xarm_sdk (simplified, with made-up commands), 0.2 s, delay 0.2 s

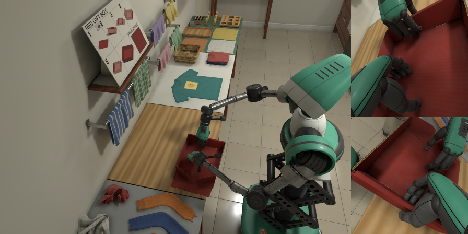R 530 -83 27, -1 -17 -98, 6 98 -18, 23, tips 16 19 125, 22 56 122, 4 58 122, -14 54 115, -23 51 103. L 549 91 17, 1 0 -100, -43 90 0, 61, tips 14 -10 124, 21 -85 125, 4 -86 125, -12 -85 122, -26 -83 111. Base. Camera 359 1027 1303, 22 -70 -68, -96 -26 -6
right.set_servo_cartesian([530.4, -83.4, 26.9, -169.9, -0.2, 176.3])
right.set_gripper_position(202)
right.move_thumb(15.9, 19.2, 125.0)
right.move_index(21.5, 56.5, 122.4)
right.move_middle(3.8, 57.6, 121.6)
right.move_ring(-13.6, 53.6, 115.0)
right.move_little(-23.4, 51.1, 103.2)
left.set_servo_cartesian([549.0, 91.2, 16.9, -179.8, 0.7, -154.5])
left.set_gripper_position(538)
left.move_thumb(13.9, -9.9, 124.0)
left.move_index(21.3, -85.0, 125.0)
left.move_middle(4.3, -86.2, 124.9)
left.move_ring(-12.3, -85.5, 121.5)
left.move_little(-26.3, -83.2, 110.8)
base.move(0.0, 0.0, 0.0)

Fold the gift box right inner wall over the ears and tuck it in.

right.set_servo_cartesian([532.4, -87.5, 17.3, -169.5, -0.4, 176.0])
right.set_gripper_position(152)
right.move_thumb(15.8, 18.9, 125.1)
right.move_index(21.9, 51.6, 121.0)
right.move_middle(4.2, 51.5, 120.4)
right.move_ring(-13.6, 51.6, 114.0)
right.move_little(-23.0, 50.9, 103.4)
left.set_servo_cartesian([548.0, 93.4, 0.4, -180.2, 0.1, -154.3])
left.set_gripper_position(518)
left.move_thumb(14.6, -11.3, 124.7)
left.move_index(21.3, -85.1, 125.0)
left.move_middle(4.0, -83.7, 125.6)
left.move_ring(-12.3, -85.3, 121.5)
left.move_little(-27.3, -87.3, 109.2)
base.move(0.0, 0.1, 0.0)
